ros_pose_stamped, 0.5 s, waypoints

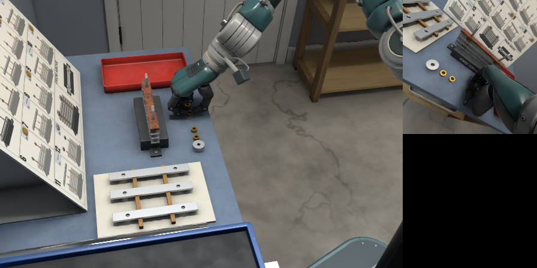R 350 -467 0, 0 0 -100, 92 -39 0, 2, tips 18 34 106, 19 57 108, 6 45 63, -10 42 56, -22 42 51. Camera 825 211 782, -42 -56 -72, -82 57 5
pose: {position: {x: 0.3497, y: -0.4669, z: 0.0001}, orientation: {x: -0.832, y: -0.554, z: 0.001, w: 0.001}}
gripper: {position: 0.0019}
thumb: {thumb_x: 0.0182, thumb_y: 0.0340, thumb_z: 0.1061}
index: {index_x: 0.0186, index_y: 0.0572, index_z: 0.1082}
middle: {middle_x: 0.0063, middle_y: 0.0445, middle_z: 0.0627}
ring: {ring_x: -0.0097, ring_y: 0.0421, ring_z: 0.0559}
little: {little_x: -0.0220, little_y: 0.0420, little_z: 0.0507}

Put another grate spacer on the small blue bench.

pose: {position: {x: 0.3496, y: -0.4670, z: -0.0015}, orientation: {x: -0.833, y: -0.554, z: 0.001, w: 0.001}}
gripper: {position: 0.0069}
thumb: {thumb_x: 0.0181, thumb_y: 0.0299, thumb_z: 0.1065}
index: {index_x: 0.0184, index_y: 0.0609, index_z: 0.1084}
middle: {middle_x: 0.0063, middle_y: 0.0440, middle_z: 0.0633}
ring: {ring_x: -0.0098, ring_y: 0.0423, ring_z: 0.0558}
little: {little_x: -0.0217, little_y: 0.0421, little_z: 0.0506}
